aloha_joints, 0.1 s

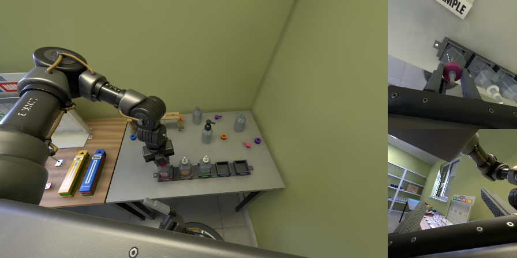R joints -20 3 -49 111 -37 18 -41, 155 172 265, 14 85 50, 78 -41 47, 110. L joints 93 26 -118 125 -67 -13 34, 393 191 137, 0 1 -100, 46 -89 -1, 34. Torso joints 809. Base. Head 9 51. Camera 126 12 720, 63 10 -77, 15 -99 0
[1.621, 0.450, -2.052, 2.187, -1.169, -0.219, 0.586, 0.31, -0.348, 0.048, -0.856, 1.939, -0.642, 0.314, -0.718, 1.00, 0.809, 0.000, 0.000, 0.000, 0.154, 0.882]

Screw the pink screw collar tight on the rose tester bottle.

[1.620, 0.454, -2.062, 2.189, -1.156, -0.229, 0.032, 0.28, -0.347, 0.048, -0.856, 1.935, -0.643, 0.318, -0.720, 1.00, 0.810, 0.000, 0.000, 0.000, 0.154, 0.882]
